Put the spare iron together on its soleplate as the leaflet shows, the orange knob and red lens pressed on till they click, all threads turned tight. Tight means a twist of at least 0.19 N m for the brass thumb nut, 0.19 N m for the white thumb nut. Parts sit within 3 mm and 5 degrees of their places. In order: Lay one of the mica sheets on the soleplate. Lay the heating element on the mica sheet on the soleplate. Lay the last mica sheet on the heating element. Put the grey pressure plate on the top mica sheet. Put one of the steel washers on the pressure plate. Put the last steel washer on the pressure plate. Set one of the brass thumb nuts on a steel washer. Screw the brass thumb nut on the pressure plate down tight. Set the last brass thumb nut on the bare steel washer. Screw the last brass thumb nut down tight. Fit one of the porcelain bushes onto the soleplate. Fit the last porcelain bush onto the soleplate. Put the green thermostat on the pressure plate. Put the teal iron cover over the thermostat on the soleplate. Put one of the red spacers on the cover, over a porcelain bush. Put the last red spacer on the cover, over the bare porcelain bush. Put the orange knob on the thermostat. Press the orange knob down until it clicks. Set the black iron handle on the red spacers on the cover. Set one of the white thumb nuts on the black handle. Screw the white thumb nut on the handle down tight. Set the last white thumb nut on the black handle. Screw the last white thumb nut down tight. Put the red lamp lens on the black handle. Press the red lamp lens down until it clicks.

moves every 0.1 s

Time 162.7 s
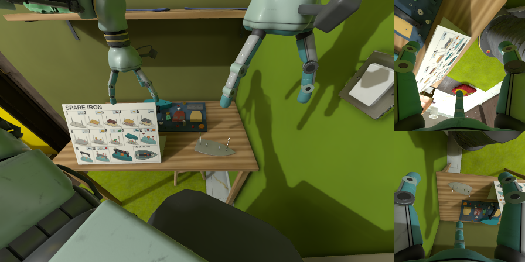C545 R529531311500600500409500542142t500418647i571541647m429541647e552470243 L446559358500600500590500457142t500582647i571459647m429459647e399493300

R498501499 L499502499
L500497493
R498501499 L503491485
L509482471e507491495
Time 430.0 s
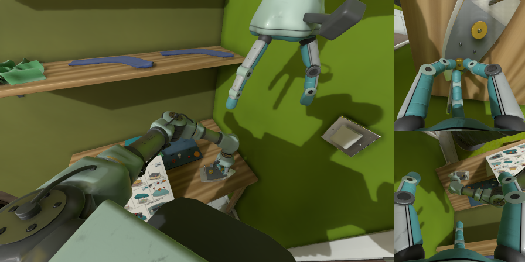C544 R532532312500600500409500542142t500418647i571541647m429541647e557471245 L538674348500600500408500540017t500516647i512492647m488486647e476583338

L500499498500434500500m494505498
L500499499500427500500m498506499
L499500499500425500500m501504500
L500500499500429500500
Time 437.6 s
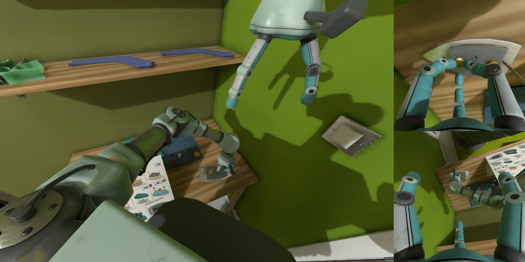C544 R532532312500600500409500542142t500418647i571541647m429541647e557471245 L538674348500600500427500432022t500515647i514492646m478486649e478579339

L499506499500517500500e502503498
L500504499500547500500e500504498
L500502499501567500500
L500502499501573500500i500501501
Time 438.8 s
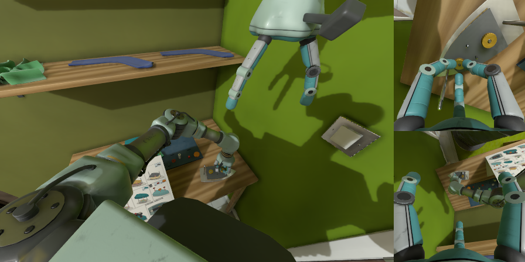C544 R532532312500600500409500542142t500418647i571541647m429541647e557471246 L538674348500600500400500500021t500515647i513493646m478486649e477581339

L500500498500425500500
L500501499500429500500
L500504499500450500500e506494500
L500506499500478500500
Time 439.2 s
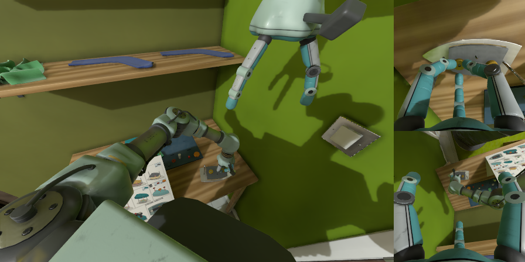C544 R532532312500600500409500542142t500418647i571541647m429541647e557471246 L538674348500600500427500432021t500515647i513493646m478486649e478579339

L500505499500517500500
L500503499500547500500
L499502499500567500500t500501499i502499501
L499502500501574500500i503499502
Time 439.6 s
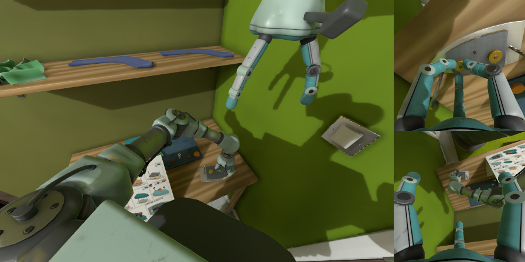C544 R532532312500600500409500542142t500418647i571541647m429541647e557471246 L538674348500600500402500478022t500515646i513492646m478486649e478580339

L499502500501576500500t500502499i501500501e498506499
L500501499500571500500t500501500
L500498499500550500500t500500501i498501499
L500496499500522500500t500499502i497502498
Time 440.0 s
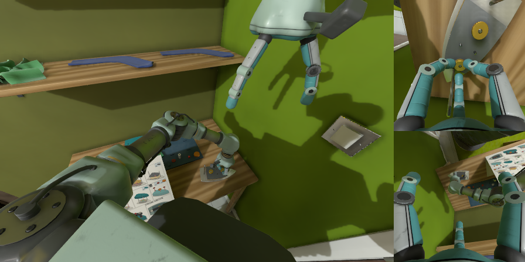C544 R532532312500600500409500542142t500418647i571541647m429541647e557471246 L538674348500600500414500551023t500517647i514492647m478486649e477582338

L500496499500483500500t500497502
L500497499500453500500t500498501i499501500
L500499498500433500500t500499499i501500500
L500500499500427500500t500501499i501499501
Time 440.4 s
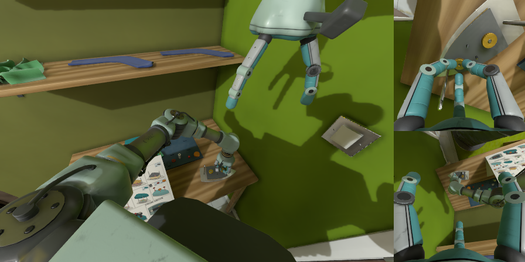C544 R532532312500600500409500542142t500418647i571541647m429541647e557471245 L538673348500600500400500500021t500514647i512493646m478486649e477581339

L500500499500425500500t500501499e507489501
L500501499500429500500
L499503499501450500500
L499506499500478500500
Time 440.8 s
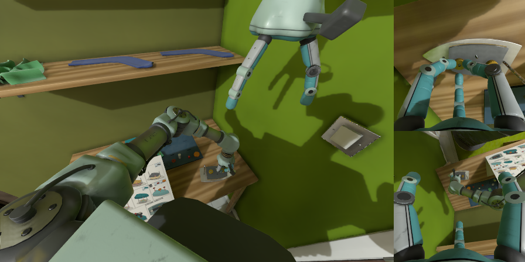C544 R532532312500600500409500542142t500418647i571541647m429541647e557471245 L538674348500600500427500432022t500515647i513492647m478486649e479578339

L500506499500517500500
L500504499500547500500
L500502499500567500500i501500500
L499502499501574500500i502501500
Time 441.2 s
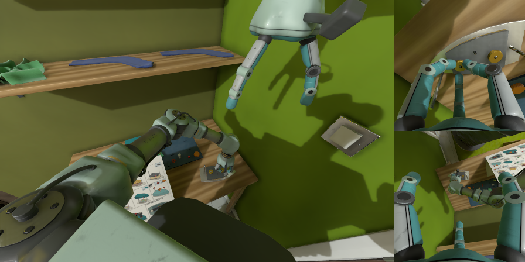C544 R532532312500600500409500542142t500418647i571541647m429541647e557471246 L538675347500600499403500478022t500516647i513492647m478486649e478581339

L499502500501576500500i503502500e497507499
L499501500501572500500i501501500
L500499500500551500500i499500500
L500496500500523500500t500499500i499499500
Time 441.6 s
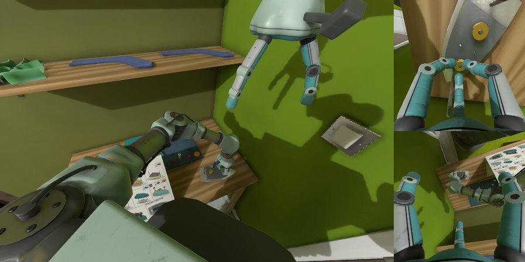C544 R532532312500600500409500542142t500418647i571541647m429541647e558471246 L538674348500600500413500550022t500516647i514493647m478486649e477583339

L501496499500484500500i499499500
L500497499500454500500
L500500498500434500500e505490501
L499500499500427500500t500501500
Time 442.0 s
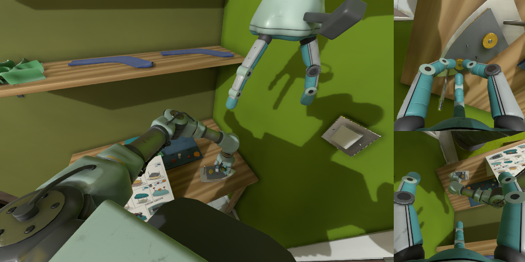C544 R532532312500600500409500542142t500418647i571541647m429541647e557471245 L538674347500600500400500500022t500515647i513492647m478486649e477581339

L500500499500425500500
L499501499500429500500
L500504499500450500500
L499506499500478500500
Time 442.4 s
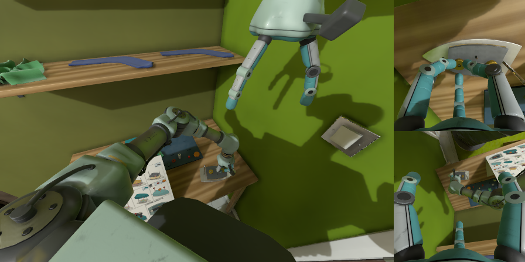C544 R532532312500600500409500542142t500418647i571541647m429541647e557471246 L538674348500600500427500432022t500516647i513492647m478486649e478579339

L500505499500517500500
L500503499500547500500
L500502499501567500500e499506499
L499502500501574500500t500499500
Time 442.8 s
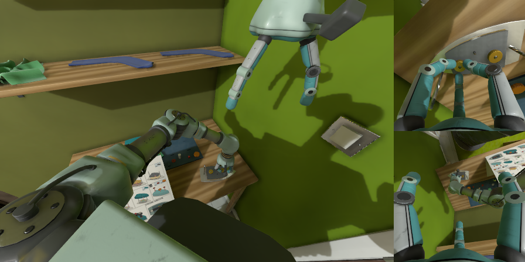C544 R532532312500600500409500542142t500418647i571541647m429541647e557471246 L538675347500600500402500478022t500516647i513492647m478486649e478581339

L500501500501575500500
L500501500500571500500t500498500i501501500
L500501500500551500500
Lt500497499
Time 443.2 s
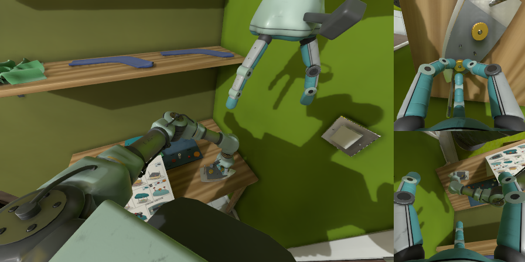C544 R532532312500600500409500542142t500418647i571541647m429541647e558471246 L538675348500600500414500551023t500516647i514492647m478486649e477583338

Lt500496499i499501500
hold
Lt500498499i498501500
hold
L502501499500497500500t500500499i499500500
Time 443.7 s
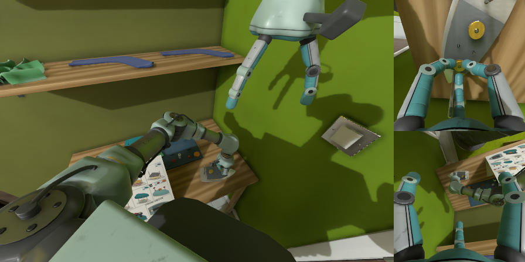C544 R532532312500600500409500542142t500418647i571541647m429541647e558471246 L538675348500600500415500553022t500515647i514492647m478486649e476583338

L502501499500491500500t500501500i501500500
L501499499500471500500t500502500i503499500m498499500
L501497499501451500500t500503501i504498500m496498500e504489502
L500496498501436500500t500504500i504497500m495497500
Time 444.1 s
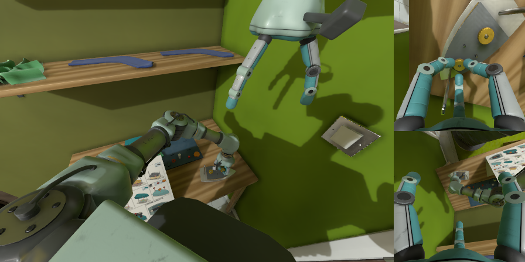C544 R532532312500600500409500542142t500418647i571541647m429541647e557471246 L538674348500600500402500518028t500518647i517491647m476485649e477582338

L500496498500431500500t500506500i504497500m499500499
L500498498500430500500m504503498
L500500499500433500500
L500502499500453500500m504503499
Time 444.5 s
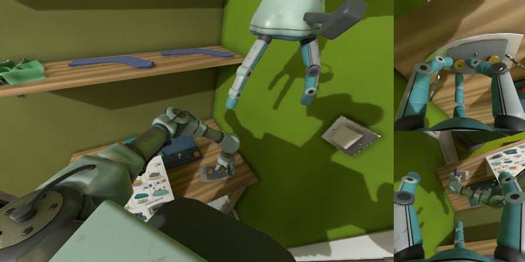C544 R532532312500600500409500542142t500418647i571541647m429541647e557471246 L538673347500600500419500441032t500523647i520489647m478487647e478579339

L499501499500475500500
hold
L500500499m501501500
hold
hold
